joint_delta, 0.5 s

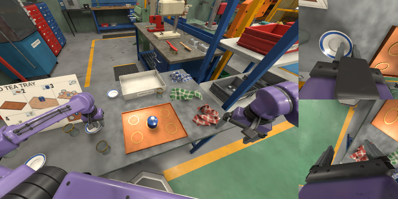R joints 158 79 40 131 69 118 -145, 361 -299 992, 0 0 -100, 45 89 0, 94. L joints 147 96 28 131 -63 -109 95, 364 355 850, 0 0 -100, 39 -92 0, 26. Torso joints 681. Base. Head 10 48. Camera 127 14 1396, 66 11 -74, 17 -99 0

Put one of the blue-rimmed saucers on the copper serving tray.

L425166554413591747484498 B500500500
